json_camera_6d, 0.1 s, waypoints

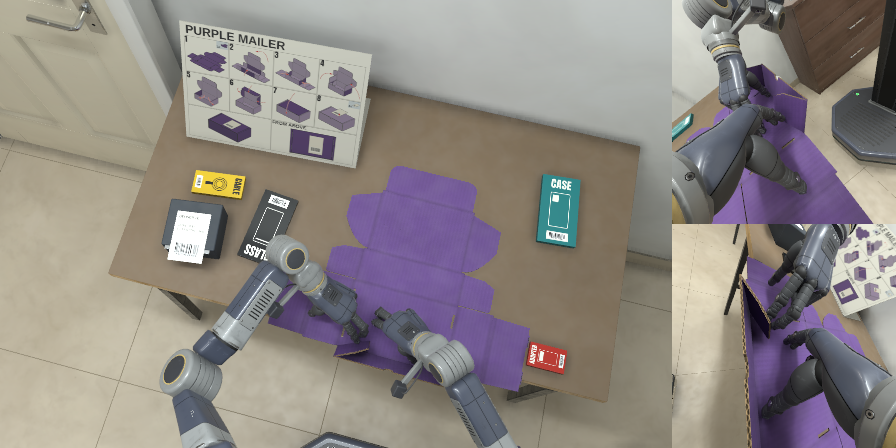R 131 253 1477, 2 32 95, -65 -71 26, 96, tips 15 -13 123, 24 106 124, 6 107 125, -10 40 66, -22 39 60. L -1 219 1473, 1 49 87, -88 -41 24, 96, tips 15 12 123, 24 -104 125, 6 -107 125, -10 -40 66, -21 -39 60. Base. Camera 2279, -1 -32 -95
{"right": {"position": [0.131, 0.253, 1.477], "rotation": [-0.759, 0.622, -0.195, -0.651, -0.715, 0.255], "gripper": 0.096, "thumb": [0.015, -0.013, 0.123], "index": [0.024, 0.106, 0.124], "middle": [0.006, 0.107, 0.125], "ring": [-0.010, 0.040, 0.066], "little": [-0.022, 0.039, 0.060]}, "left": {"position": [-0.001, 0.219, 1.473], "rotation": [-0.474, 0.769, -0.429, -0.881, -0.410, 0.237], "gripper": 0.096, "thumb": [0.015, 0.012, 0.123], "index": [0.024, -0.104, 0.125], "middle": [0.006, -0.107, 0.125], "ring": [-0.010, -0.040, 0.066], "little": [-0.021, -0.039, 0.060]}, "base": [0.000, 0.000, 0.000]}

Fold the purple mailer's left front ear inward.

{"right": {"position": [0.134, 0.256, 1.485], "rotation": [-0.762, 0.615, -0.202, -0.647, -0.703, 0.296], "gripper": 0.096, "thumb": [0.015, -0.013, 0.123], "index": [0.025, 0.106, 0.124], "middle": [0.003, 0.102, 0.127], "ring": [-0.010, 0.040, 0.066], "little": [-0.021, 0.039, 0.060]}, "left": {"position": [0.005, 0.231, 1.477], "rotation": [-0.503, 0.732, -0.458, -0.864, -0.439, 0.248], "gripper": 0.096, "thumb": [0.016, 0.011, 0.123], "index": [0.024, -0.107, 0.124], "middle": [0.006, -0.106, 0.125], "ring": [-0.011, -0.040, 0.067], "little": [-0.021, -0.038, 0.060]}, "base": [0.000, 0.000, 0.000]}
